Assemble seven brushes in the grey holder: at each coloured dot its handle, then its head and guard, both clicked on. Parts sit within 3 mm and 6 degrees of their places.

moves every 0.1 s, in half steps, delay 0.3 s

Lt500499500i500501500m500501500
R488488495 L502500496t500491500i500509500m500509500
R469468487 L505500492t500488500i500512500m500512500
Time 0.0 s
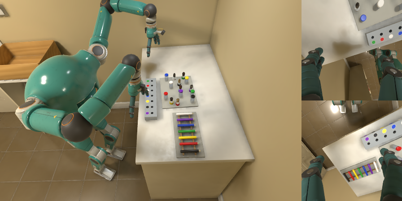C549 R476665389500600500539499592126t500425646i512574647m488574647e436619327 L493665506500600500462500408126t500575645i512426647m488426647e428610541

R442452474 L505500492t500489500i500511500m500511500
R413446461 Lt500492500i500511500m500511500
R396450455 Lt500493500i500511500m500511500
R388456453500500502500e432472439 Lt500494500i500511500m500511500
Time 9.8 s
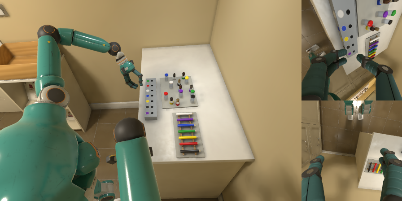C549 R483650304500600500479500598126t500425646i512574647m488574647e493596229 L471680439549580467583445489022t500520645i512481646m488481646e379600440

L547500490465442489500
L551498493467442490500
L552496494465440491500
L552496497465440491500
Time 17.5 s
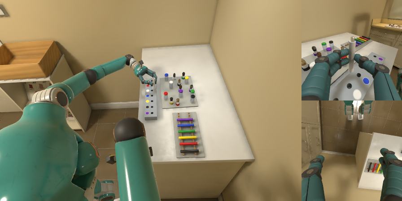C549 R483650304500600500479500598126t500425646i512574647m488574647e493596229 L491688452566521428426502433009t500513645i512487646m488487646e403665439

L501500498
hold
hold
hold
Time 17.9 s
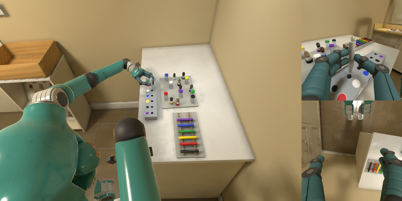C549 R483650304500600500479500598126t500425646i512574647m488574647e493596229 L487693457570513430430501429009t500513645i512487646m488487646e403668438

Le504508495
hold
Le509516489
L500500500
L500506503e515514489
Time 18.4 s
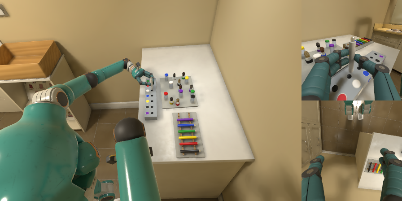C549 R483650304500600500479500598126t500425646i512574647m488574647e493596229 L487693456570513430430501429009t500513645i512487646m488487646e404669438

L502516507
L504526508497500500500
L500524506
L500524500500500500500
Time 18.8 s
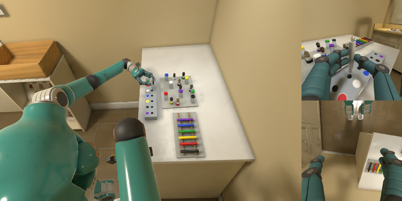C549 R483650304500600500479500598126t500425646i512574647m488574647e493596229 L487693457570513430430501429009t500513645i512487646m488487646e406672436

L500528500i500509497m500508497
L501528498
L501524498e557468498
L500516497e558460500
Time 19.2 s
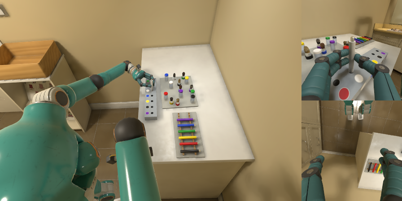C549 R483650304500600500479500598126t500425646i512574647m488574647e493596230 L487698458571513430430500429009t500513645i512487646m488487646e412670435

Le534474500
L500502497
hold
hold
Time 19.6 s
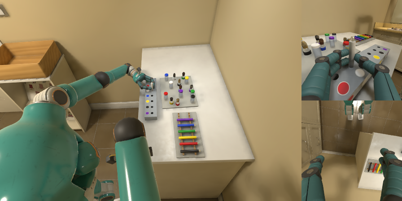C549 R483650304500600500479500598126t500425646i512574647m488574647e493596229 L487703458571512431430500428009t500513645i512487646m488487646e423664435

hold
Lt500494498i500505498m500505498
Lt500499500i500501500m500501500
Lt500501500i500499500m500499500
Lt500502500i500498500m500497500
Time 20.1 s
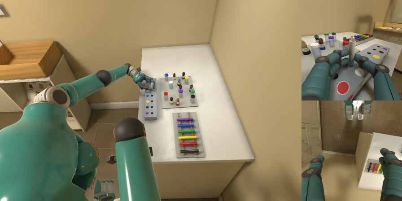C549 R483650304500600500479500598126t500425646i512574647m488574647e493596230 L487703458571513431430500429009t500513645i512487646m488487646e425663435

Lt500503500i500496500m500496500
Lt500503500
Lt500503500i500497500
Li500498500m500498500
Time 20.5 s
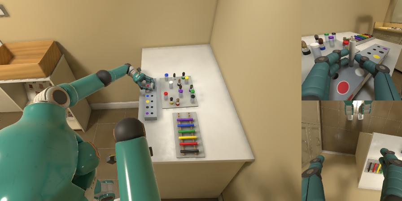C549 R483650304500600500479500598126t500425646i512574647m488574647e493596229 L487703458571513431430500429012t500515645i512486647m488485646e425663434

Lt500502500
hold
Le484514500
L500502503t500501500e466530500
